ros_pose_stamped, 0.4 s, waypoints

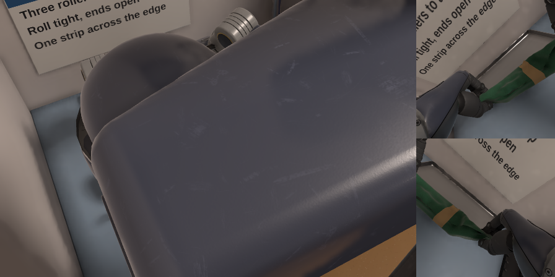R 578 -45 933, 2 0 -100, 100 8 2, 0, tips 16 38 125, 25 50 126, 5 47 125, -10 43 56, -22 42 51. L 585 170 934, 2 -1 -100, -99 13 -2, 0, tips 15 -37 125, 26 -50 126, 6 -48 125, -10 -43 56, -22 -42 51. Base. Camera -123 266 1643, 57 -25 -78, -44 -90 -3
right_pose: {position: {x: 0.5785, y: -0.0451, z: 0.9333}, orientation: {x: 0.679, y: 0.734, z: 0.008, w: 0.008}}
right_gripper: {position: 0.0000}
right_thumb: {thumb_x: 0.0160, thumb_y: 0.0383, thumb_z: 0.1252}
right_index: {index_x: 0.0252, index_y: 0.0497, index_z: 0.1256}
right_middle: {middle_x: 0.0046, middle_y: 0.0474, middle_z: 0.1250}
right_ring: {ring_x: -0.0102, ring_y: 0.0427, ring_z: 0.0558}
right_little: {little_x: -0.0218, little_y: 0.0416, little_z: 0.0511}
left_pose: {position: {x: 0.5845, y: 0.1697, z: 0.9338}, orientation: {x: -0.659, y: 0.752, z: -0.011, w: 0.006}}
left_gripper: {position: 0.0000}
left_thumb: {thumb_x: 0.0154, thumb_y: -0.0374, thumb_z: 0.1249}
left_index: {index_x: 0.0255, index_y: -0.0503, index_z: 0.1257}
left_middle: {middle_x: 0.0057, middle_y: -0.0481, middle_z: 0.1247}
left_ring: {ring_x: -0.0104, ring_y: -0.0428, ring_z: 0.0558}
left_little: {little_x: -0.0219, little_y: -0.0420, little_z: 0.0511}
base: {forward: 0.0000, left: 0.0000, turn_left: 0.000}

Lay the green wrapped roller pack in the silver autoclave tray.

right_pose: {position: {x: 0.6693, y: -0.0319, z: 0.9219}, orientation: {x: 0.663, y: 0.749, z: 0.010, w: 0.009}}
right_thumb: {thumb_x: 0.0169, thumb_y: 0.0593, thumb_z: 0.1173}
right_index: {index_x: 0.0212, index_y: 0.0404, index_z: 0.1218}
right_middle: {middle_x: 0.0049, middle_y: 0.0395, middle_z: 0.1204}
right_ring: {ring_x: -0.0103, ring_y: 0.0430, ring_z: 0.0554}
right_little: {little_x: -0.0214, little_y: 0.0415, little_z: 0.0511}
left_pose: {position: {x: 0.6663, y: 0.1818, z: 0.9220}, orientation: {x: -0.676, y: 0.737, z: -0.010, w: 0.009}}
left_gripper: {position: 0.0004}
left_thumb: {thumb_x: 0.0171, thumb_y: -0.0577, thumb_z: 0.1173}
left_index: {index_x: 0.0208, index_y: -0.0393, index_z: 0.1211}
left_middle: {middle_x: 0.0052, middle_y: -0.0404, middle_z: 0.1205}
left_ring: {ring_x: -0.0105, ring_y: -0.0425, ring_z: 0.0560}
left_little: {little_x: -0.0215, little_y: -0.0418, little_z: 0.0514}
base: {forward: -0.0001, left: 0.0000, turn_left: 0.000}
